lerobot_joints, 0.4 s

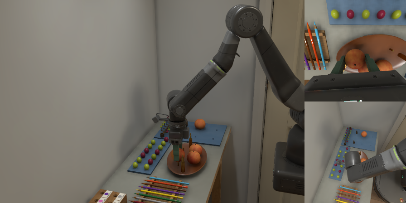R joints -23 44 91 0 45 16, 531 126 67, 0 0 -100, 11 -99 0, 55. Torso joints 457. Camera 183 1209 703, 36 -87 -34, -93 -37 -5
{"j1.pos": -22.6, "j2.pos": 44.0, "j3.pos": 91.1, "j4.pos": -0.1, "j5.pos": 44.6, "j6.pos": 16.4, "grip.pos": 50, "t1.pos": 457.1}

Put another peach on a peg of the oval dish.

{"j1.pos": -22.5, "j2.pos": 44.3, "j3.pos": 91.2, "j4.pos": -0.2, "j5.pos": 44.3, "j6.pos": 16.3, "grip.pos": 46, "t1.pos": 457.1}
